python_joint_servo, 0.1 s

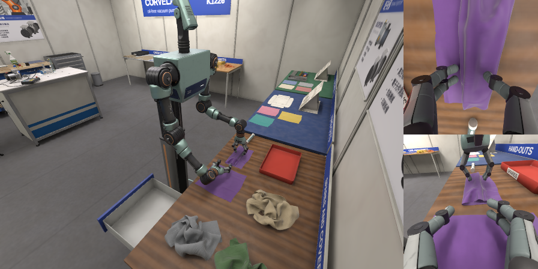R joints 3 -1 47 76 -77 -39, 343 -3 854, 1 95 -31, 100 -1 0, 59, tips 0 -39 146, 12 37 147, -12 38 147. L joints -9 -6 90 -6 -77 -1, 375 202 838, 7 0 -100, -100 2 -7, 45, tips 0 32 145, 12 -30 146, -12 -31 146. Torso joints 923. Base. Camera 721 -871 1716, -45 70 -55, 85 53 -2
right.servo_j([0.054, -0.021, 0.815, 1.319, -1.347, -0.672])
right.gripper.move(0.059)
right.move_thumb(0.000, -0.039, 0.146)
right.move_index(0.012, 0.037, 0.147)
right.move_middle(-0.012, 0.038, 0.147)
left.servo_j([-0.157, -0.103, 1.567, -0.104, -1.337, -0.021])
left.gripper.move(0.045)
left.move_thumb(0.000, 0.032, 0.145)
left.move_index(0.012, -0.030, 0.146)
left.move_middle(-0.012, -0.031, 0.146)
torso.move(0.923)
base.move(0.000, 0.000, 0.000)

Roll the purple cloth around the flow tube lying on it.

right.gripper.move(0.060)
right.move_index(0.012, 0.038, 0.147)
left.servo_j([-0.151, -0.101, 1.539, -0.103, -1.314, -0.019])
left.gripper.move(0.046)
left.move_index(0.012, -0.031, 0.146)
left.move_middle(-0.012, -0.030, 0.146)
